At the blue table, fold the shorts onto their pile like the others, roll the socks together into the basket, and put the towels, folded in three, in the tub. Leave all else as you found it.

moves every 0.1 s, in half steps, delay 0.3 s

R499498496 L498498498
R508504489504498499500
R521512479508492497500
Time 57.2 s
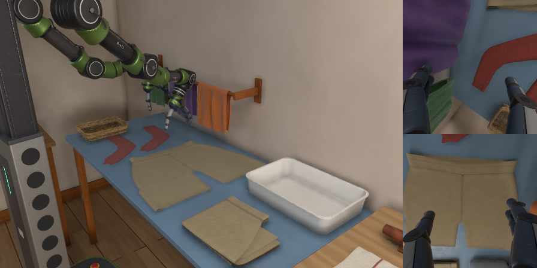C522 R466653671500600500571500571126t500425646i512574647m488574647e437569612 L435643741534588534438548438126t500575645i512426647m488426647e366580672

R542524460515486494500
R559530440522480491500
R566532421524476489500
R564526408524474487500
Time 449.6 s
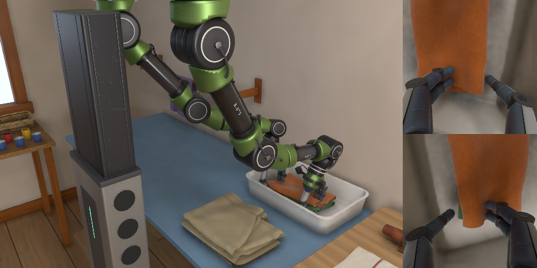C522 R599687539511596525579477557056t500463646i512536646m488536646e535609490 L571687577527596503421524443056t500537646i512464647m488464647e490599569

R490448497513500482500 L491448495513500482500
R489436494518500476500 L489436494518500476500
R488430496520500473500 L491432495520500473500
R490432497520500471500 L491434495522500471500
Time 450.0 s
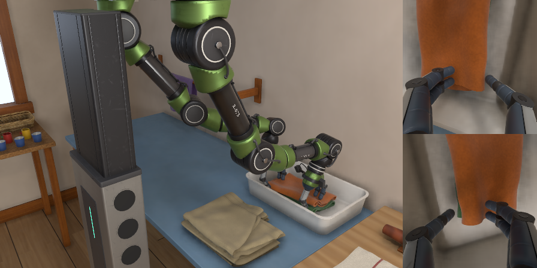C522 R599683539516595528577470556056t500463646i512536646m488536646e530612488 L571683577532595506423529444056t500537646i512464647m488464647e484604566

R490438497520500473500 L491438495522500471500
R491440495520500473500 L491440493520500471500
R489442492520500473500 L489442492520500473500
R487444492520500471500 L487444492520500473500
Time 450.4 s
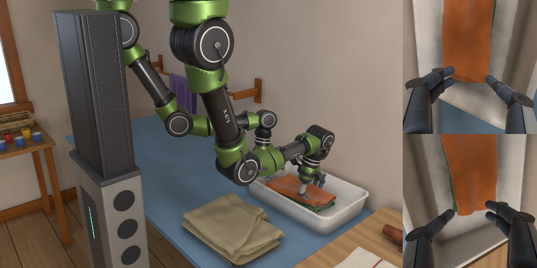C522 R597671538531587539571452552056t500463646i512536646m488536646e519617480 L570671576547587517429549449056t500537646i512464647m488464647e471612562

R487450492520500473500 L487450492520500473500
R487458492518500474500 L487456492518500474500
R489466494515500480500 L489468492515500480500
R491476495510500485500 L491476495510500485500
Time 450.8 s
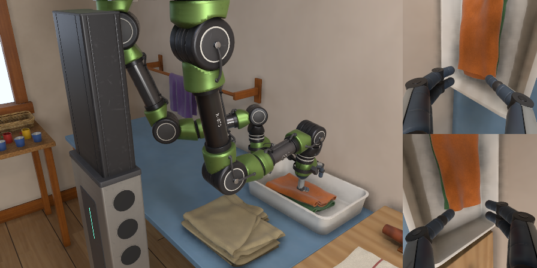C522 R596661537544575549561435545056t500463646i512536646m488536646e509620474 L568661575560575527438565455056t500537646i512464647m488464647e460616559

R494486497507500491500 L494486497505500491500
hold
hold
hold
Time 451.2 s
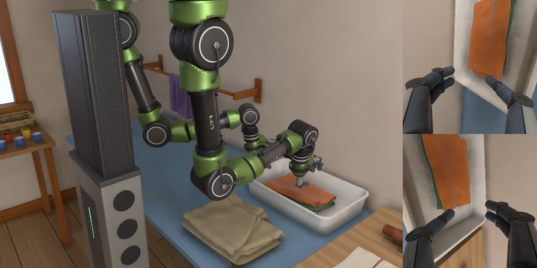C522 R595656536551567554554426540056t500463646i512536646m488536646e502620470 L567657574567567532445574460056t500537646i512464647m488464647e454618557

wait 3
R498490500e502490502 L498490500e502490500
R498474500e504474503 L498476500e502474500
R498454500e504458503 L498456500e502458500
R498440500e504450503 L496440499e502450500
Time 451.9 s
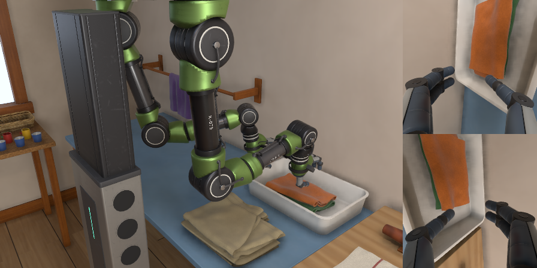C522 R595656536552566555554426539056t500463646i512536646m488536646e502620470 L567656574568566532446574460056t500537646i512464647m488464647e453618557

R498436500e504448503 L496436499e502448500
R498440500e504448503 L496440499e502448500
R498444500e504448503 L498444502e504448501
R498450500e502448500 L500448502e502448500
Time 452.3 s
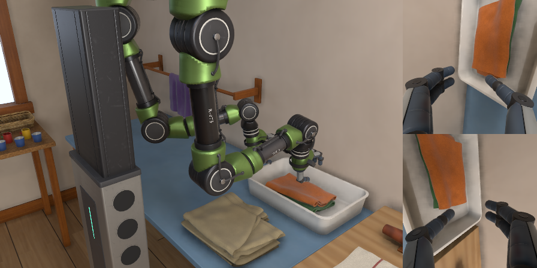C522 R595649536552566555554426539056t500463646i512536646m488536646e502612470 L567649574568566532446574460056t500537646i512464647m488464647e453610557

R498454500e502448500 L500452500e502448500
R496464499e500452500 L498464500e500452500
hold
hold
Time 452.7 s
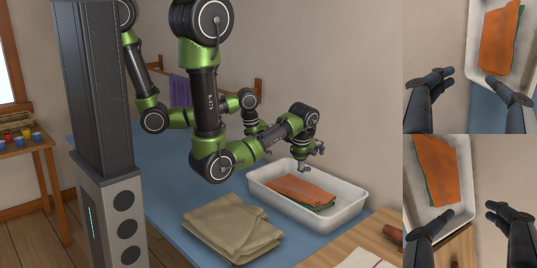C522 R595639536552566555554426539056t500463646i512536646m488536646e502603470 L567639574568566532446574460056t500537646i512464647m488464647e454601558

hold
hold
hold
R495498503505500505500t500505500i500495500m500495500 L491496509493498495500t500495500i500505500m500505500
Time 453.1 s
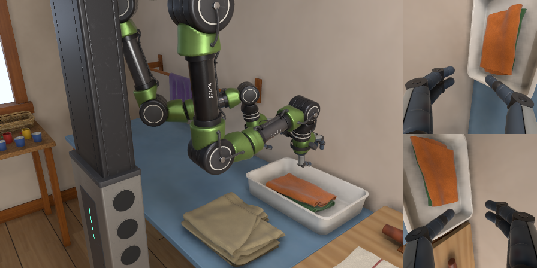C522 R595636536551566554554426539056t500463646i512536646m488536646e502600470 L567636574568566532446574460056t500537646i512464647m488464647e453597557

R491496509512500512500 L483496520485498492500
R488496514523502522500t500505500m500495500 L471496534474498486500t500495500i500505500m500505500
R483496518528504528500m500498500 L465496543466496481500t500493498i500505499m500505499
R483498520534504531500t500509498i500493499m500493499 L461498549461496478500t500498500i500501500m500501500
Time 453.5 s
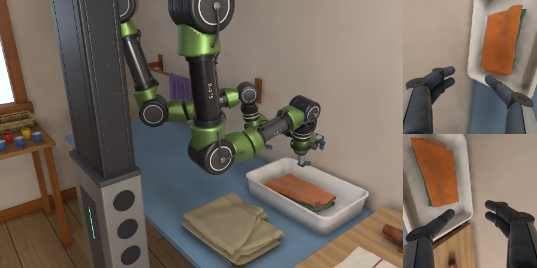C522 R594636537550566556556426537050t500466646i512533646m488533647e502600470 L566636575569566530448574457050t500534646i512467647m488467647e452598558

R481498519534504533500t500503500i500498500m500498500 L460496551459496476500i500501500m500501500
R483496522536504531500t500499500 L460496551459496476500
R483496522534504533500t500496501m500502501 L460496551459496476500t500501500
R481498519534504533500 L460498551459496476500
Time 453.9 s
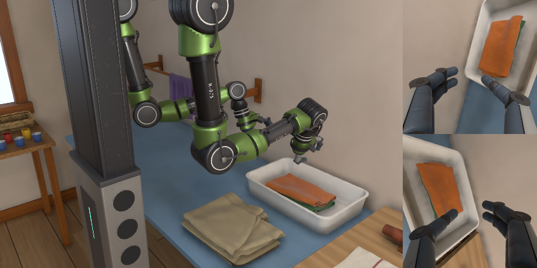C522 R592635541540563567569432523038t500473645i512528646m488528646e504600470 L561635583576563517457568441043t500530645i512470646m488470646e443599559

R481498519534504533500i500501500m500501500 L460498551459496476500
R481500519536504531500 L460498551459494478500
R481498521536504531500 L461498549459494478500
R481498521536504531500 L461498549459496478500
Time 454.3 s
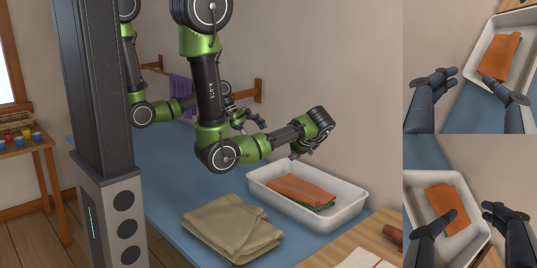C522 R589635545530555578582444508043t500469646i512529646m488530647e506599471 L554635591584554505468557424044t500531646i512470647m488470647e438600560

R481498519534504533500 L461498549459496476500
R481500519534504533500 L460498551459496476500
R483500520534504533500 L460500551459494478500
R481500521536504531500 L463498549459494478500
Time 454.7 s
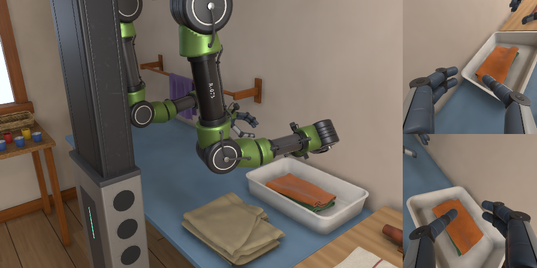C522 R585635549523543588592460495044t500469646i512530646m488530647e507599471 L548635600590542495476540411044t500531646i512470647m488470647e437600561

R481498521534504531500 L463498549461496478500
R481500519532504529500 L463500545463496478500
R483498518529504526500 L466500541466496481500
R486500514525502522500 L473500530472496484500
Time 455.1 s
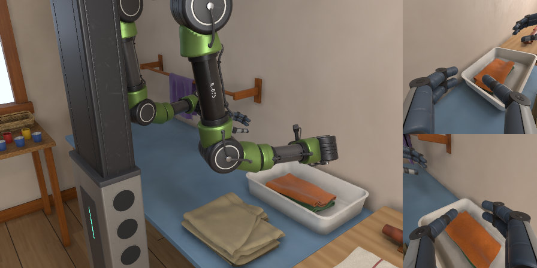C522 R582635553518528594597481487044t500469646i512530646m488530647e509599471 L541634608595528489483519403044t500531646i512470647m488470647e439599565

R488498510518502517500 L480498523479498489500
R493498505511502510500 L488498512487498492500
L493498505494500497500
hold
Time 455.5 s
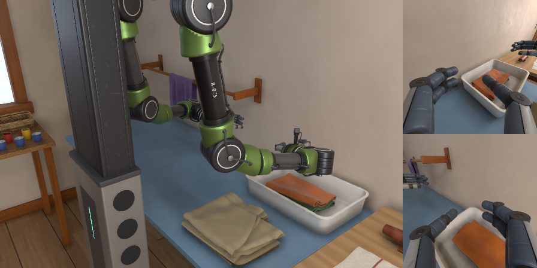C522 R580634556517516597599497484044t500469646i512530646m488530647e510599472 L537634615598516487486503401044t500531646i512470647m488470647e440599570

hold
R498500498
hold
hold
hold
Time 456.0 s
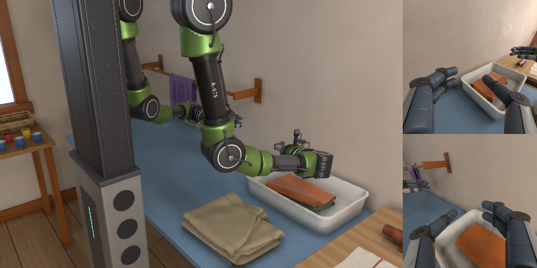C522 R580634556517514597599499483044t500469646i512530646m488530647e510599472 L536634616598514487486501401044t500531646i512470647m488470647e441598571

L500500498
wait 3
L498498498
B500503500
B499508500
B499515500
B499521500
R493498505500500500500 B499528500
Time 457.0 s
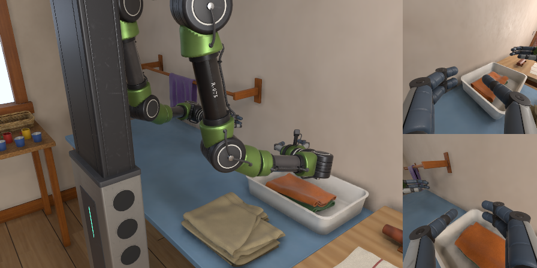C522 R580634556517514597599499483044t500469646i512530646m488530647e509599473 L536634616598514487486501401044t500531646i512470647m488470647e440598572

B498533500
B497539500
B497544500
B497549500
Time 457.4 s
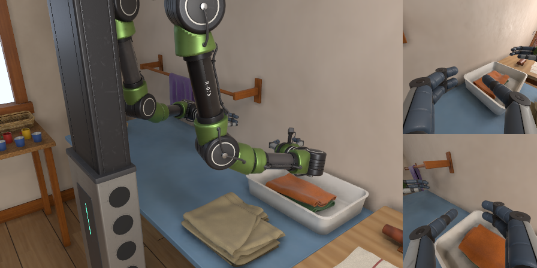C522 R573635564517514598599500483044t500469646i512530646m488530647e502599481 L530634623598514487486501401044t500531646i512470647m488470647e433598580

R496498499 B497553500
B497557500
B497561500
B496564500
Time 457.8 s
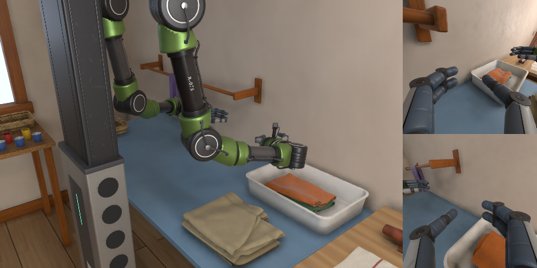C522 R561634578517514598599500483044t500469646i512530646m488530647e490599496 L518634637598514487486501401044t500531646i512470647m488470647e420598595

B496567500
B496570500
B496571500
B495572500
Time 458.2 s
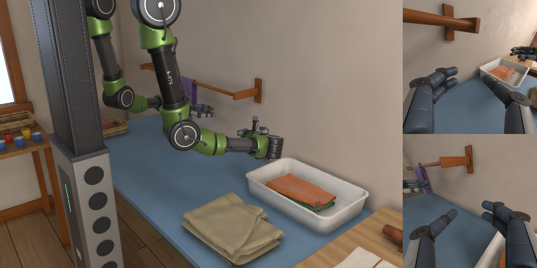C522 R545635598517514598599500483044t500469646i512530646m488530647e473599516 L502634657598514487486501401044t500531646i512470647m488470647e404598615

B495573500
B496573500
B496572500
B496571500
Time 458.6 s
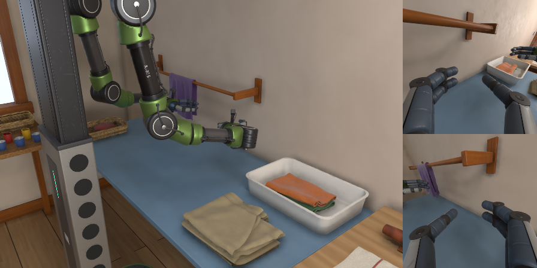C522 R526635621517514598599500483044t500469646i512530646m488530647e454599539 L483634680598514486486501401044t500531646i512470647m488470647e384598638

B496570500
B496568500
B496565500
B496561500
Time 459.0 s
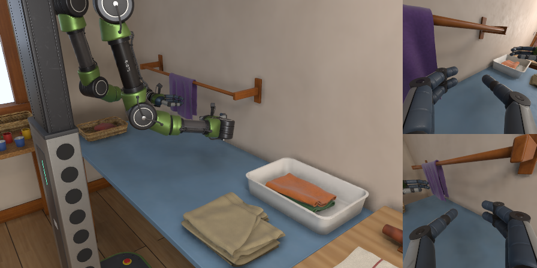C522 R507634644517514597599500483044t500469646i512530646m488530647e435599562 L463634703598514486486500401044t500531646i512470647m488470647e366598661

B497558500
B497554500
B497549500
B497544500
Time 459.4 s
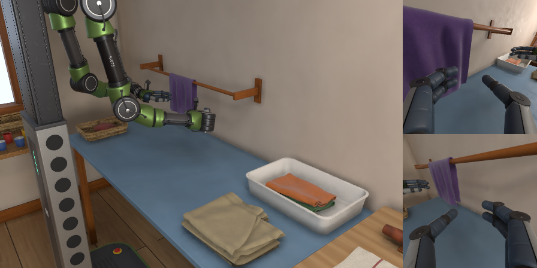C522 R490634665517514597599500483044t500469646i512530646m488530647e418599582 L446634724598514486486500401044t500531646i512470647m488470647e349598681

B498539500
B498534500
B498528500
B499522500
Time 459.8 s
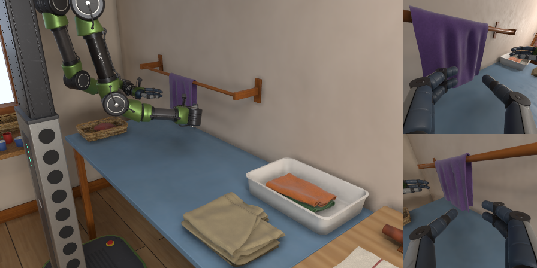C522 R477634680517514597599500483044t500469646i512530646m488530647e406599597 L434634739598514486486500401044t500531646i512470647m488470647e337598696

B499515500
B499509500
hold
hold
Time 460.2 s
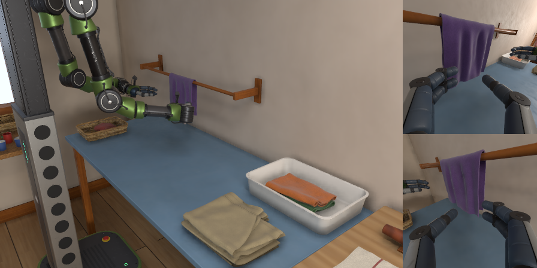C522 R470634688517514597599499483044t500469646i512530646m488530647e400599604 L426634748598514486486500401044t500531646i512470647m488470647e331598703

hold
hold
hold
hold
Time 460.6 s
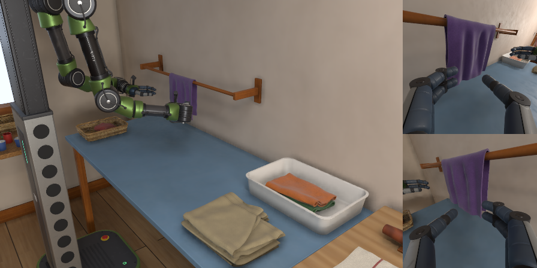C522 R469634689517514597598500483044t500469646i512530646m488530647e400599605 L426634748598514486486501401044t500531646i512470647m488470647e330598704

R502498516 L509496507
R510498532 L524492516
R519498553 L545488525
R527500567 L558488531
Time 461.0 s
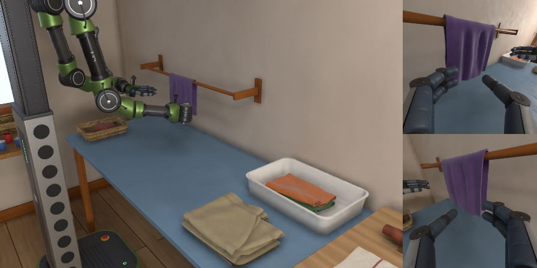C522 R469634689517514597599500483044t500469646i512530646m488530647e400599605 L426634749598514486486501401044t500531646i512470647m488470647e330598704

R531500575 L566488534
R533498578 L568490534498500500500
R532498571 L565494528
R531496563 L560496521
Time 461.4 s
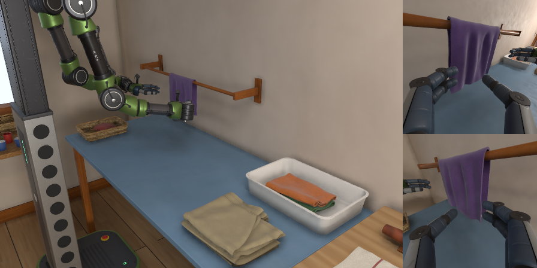C522 R473635698517514598599500483044t500469646i512530646m488530647e407597609 L434632753598514486486501401044t500531646i512470647m488470647e337596712

R525498548 L549496513
R519496535 L535496507
R512498518 L520496503
hold
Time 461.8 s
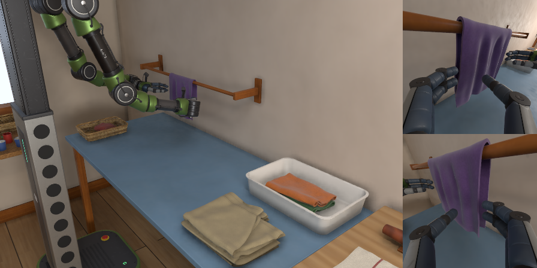C522 R479635711517514598599500483044t500469646i512530646m488530647e417594616 L445632758598514486486500401044t500531646i512470647m488470647e345592720

hold
hold
hold
R498498500
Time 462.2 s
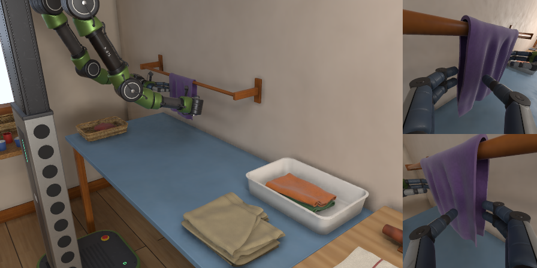C522 R481634715517514598599500483044t500469646i512530646m488530647e419592618 L449632759598514486486500401044t500531646i512470647m488470647e347591721

R497498504 L501500496
R493498509 L505500491
R488498516 L511498481
R481498521 L514498472
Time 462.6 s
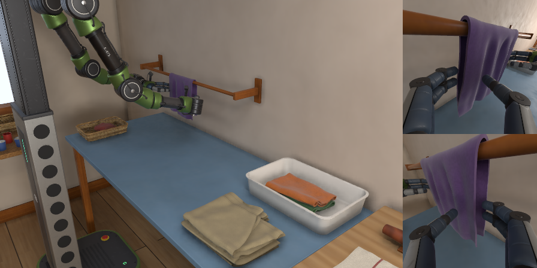C522 R481634715517514597599500483044t500469646i512530646m488530647e419592618 L449632759598514486486500401044t500531646i512470647m488470647e347591721

R478498525 L517498468
R476498525 L516498470
R478498523 L514498474
R483498518 L511498479
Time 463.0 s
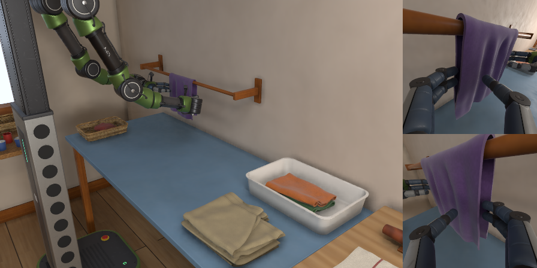C522 R479634718517514597599500483044t500469646i512530646m488530647e418592619 L451632756598514486486500401044t500531646i512470647m488470647e347591719

R488498512 L506498485
hold
hold
hold
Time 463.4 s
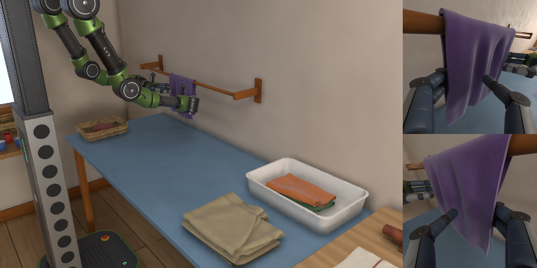C522 R476634722517514597599500483044t500469646i512530646m488530647e417593620 L454632752598514486486500401044t500531646i512470647m488470647e347592717

hold
L498498498
hold
hold
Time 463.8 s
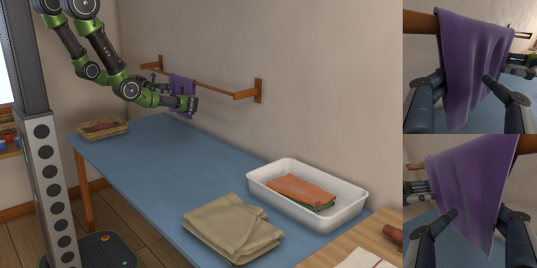C522 R475634723517514597599500483044t500469646i512530646m488530647e417593620 L454632751598514486486500401044t500531646i512470647m488470647e347592717

hold
hold
hold
hold
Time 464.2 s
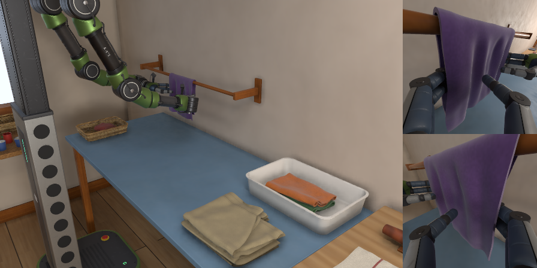C522 R475634722517514597599500483044t500469646i512530646m488530647e417593620 L454632751598514486486500401044t500531646i512470647m488470647e347592717

R498498498
hold
hold
hold
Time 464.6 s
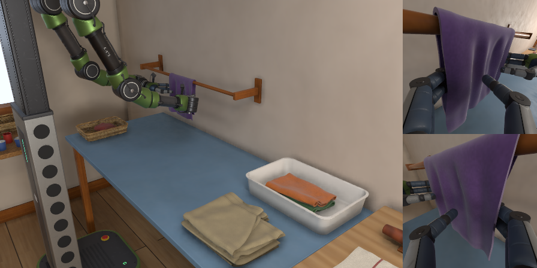C522 R475634722517514597599500483044t500469646i512530646m488530647e417593620 L454632751598514486486500401044t500531646i512470647m488470647e347592717

hold
hold
hold
hold
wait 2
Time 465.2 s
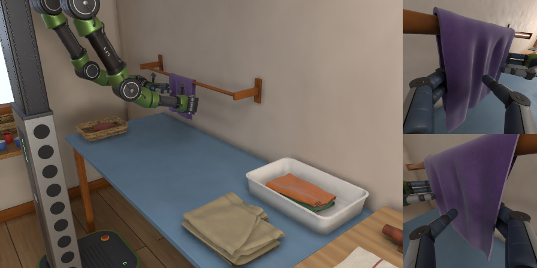C522 R475634722517514597599500483044t500469646i512530646m488530647e417593620 L454632751598514486486500401044t500531646i512470647m488470647e347592717

hold
R499498496t500502500i500499500m500498500 L496498499t500498500i500501500m500502500
R499498492t500504499i500498500m500497500 L494498501t500496499i500503499m500503499
R501498490t500513496i500490498m500490498 L493498503t500486497i500510498m500510498
R501498490t500505500i500495500m500495500 L492498503t500495500i500505500m500505500
R501498492t500503501i500496500m500495500 L492498503t500497501i500503501
R499498492t500501502i500497501m500497501 Lt500498501i500502501m500502501
R499498492t500503501m500496501 L493498503t500497501i500504501m500504501
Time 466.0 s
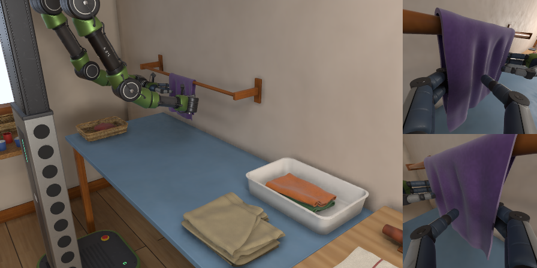C522 R476634721517514597599500483031t500476644i512525646m488525646e417593620 L453632752598514486486500401031t500524644i512475645m488476645e347592717

R499498490t500505500i500496500m500495500 L493498503t500497499i500503499m500502499
R499498490t500504500i500496500m500495500 L492498503t500488496i500510497m500510497
R499498490t500505500i500496500m500494500 L492498503t500495500i500505500m500505500
R499498492t500504500i500496500 L492498503t500498501i500503501m500503501
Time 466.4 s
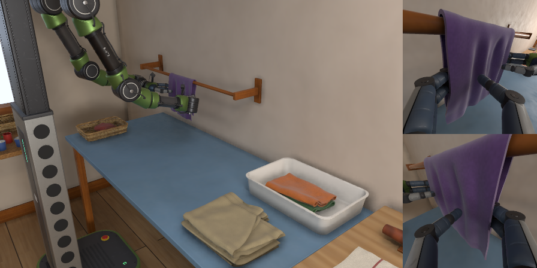C522 R476634720517514597599500483025t500479646i512522646m488521647e417593619 L452632752598514486486500401025t500521645i512479647m488479647e346592718

R501498492i500496500 L493498503t500501503i500501502m500501502
Rt500504499m500497499 Lt500498500i500502500m500502500
Rt500508497i500495498m500493497 Lt500490496i500507497m500507497
R498498498t500501500i500499500m500498500 Lt500499500i500502500m500502500
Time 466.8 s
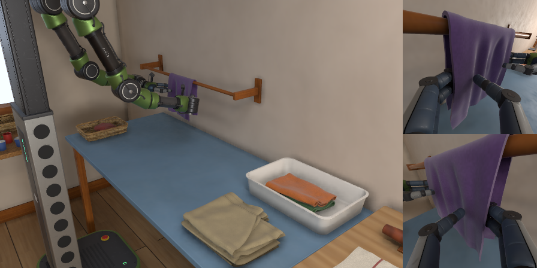C522 R476634719517514598599500483015t500484645i512517646m488515647e416593619 L451632753598514486486500401015t500516645i512484646m488484646e346592718

Rt500506497i500495498m500494498 Lt500497501i500503501m500503501
Rt500514494i500488496m500489496 L496498497
Rt500524486i500481491m500481490 Lt500497501i500504501m500504501
Rt500521488i500483492m500482491 Lt500495500i500505500m500505500
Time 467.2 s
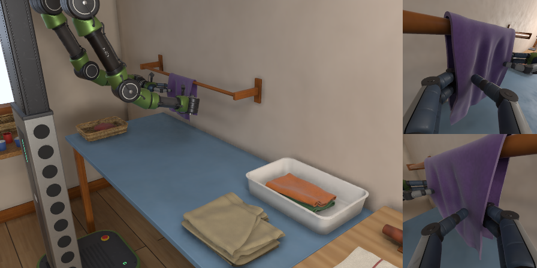C522 R477634719517514598599500483007t500489644i512514646m488511646e416593619 L451632754598514486486500401006t500511644i512488646m488488645e346592718

R498498498i500484493 Lt500495500i500506500m500506500
Lt500494500i500506500m500506500
Lt500498499i500507499m500507499
Ri500485493 Li500509499m500509499
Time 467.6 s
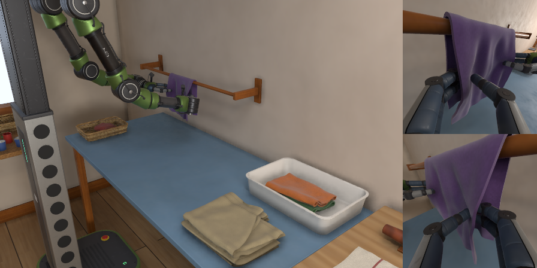C522 R476634719517514597599500483000t500494641i512508643m488507644e416593619 L451632753598514486486500401002t500509646i512490647m488490647e346592718

Lt500491496i500508497m500508497
Lt500479490i500515492m500515492
Lt500468482i500522487m500522487
Lt500466479i500525485m500525485
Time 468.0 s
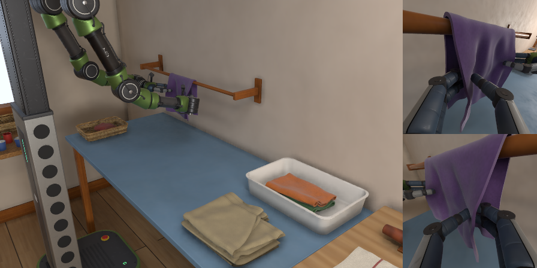C522 R477634719517514597599500483000t500494641i512507644m488507644e416593619 L451632753598514486486500401001t500511647i512493649m488493649e346592718

hold
hold
hold
hold
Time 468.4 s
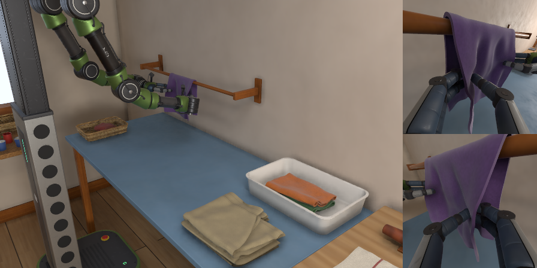C522 R477634719517514597599500483000t500494641i512507644m488507644e416593619 L451632753598514486486500401000t500509647i512493648m488493648e346592718

hold
hold
hold
hold
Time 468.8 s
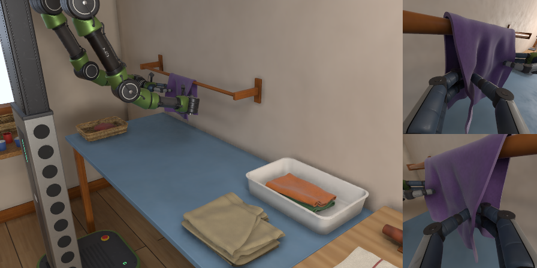C522 R477634719517514597599500483000t500494641i512507644m488507644e416593619 L451632753598514486486500401000t500509647i512493648m488493648e346592718

hold
hold
hold
hold
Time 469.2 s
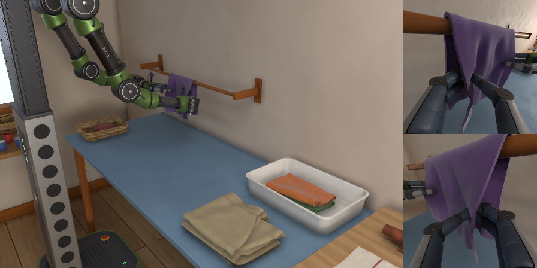C522 R477634719517514597599500483000t500494641i512507644m488507644e416593619 L451632753598514486486500401000t500509647i512493648m488493648e346592718

hold
hold
hold
hold
